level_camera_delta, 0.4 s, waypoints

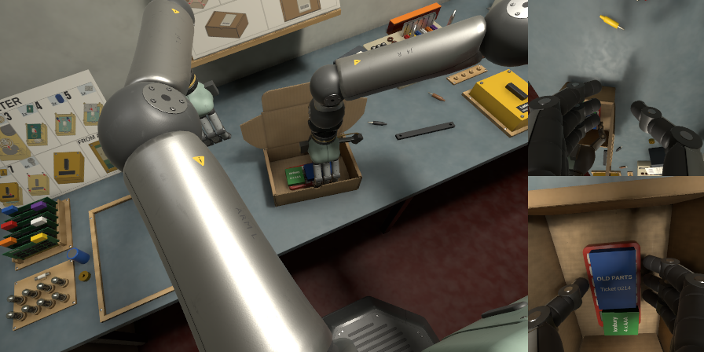R 81 724 449, 0 100 1, 17 1 -98, 63, tips 0 -41 145, 23 39 147, 0 40 147, -23 39 147. L -179 569 483, 20 98 1, -21 4 98, 35, tips 0 27 145, 23 -25 147, 0 -26 147, -23 -26 147. Base. Camera 763, -9 85 51, 99 11 0

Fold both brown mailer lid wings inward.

R507443493500500500493t500505501i500495500m500495500r500495500 L500500500t500500500i500501499m500500501r500500500 B500500500
